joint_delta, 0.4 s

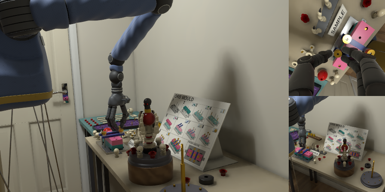R joints 99 1 -125 115 -55 -4 -7, 517 109 106, -3 -1 -100, -90 -44 3, 26, tips 0 -25 177, 15 24 178, -15 24 178. Torso joints 837. Base. Camera 53 -1442 505, 37 92 -15, 92 -38 -5

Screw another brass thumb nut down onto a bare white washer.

R540463454506556509048501t500500500i500499500m500500500 B500500500
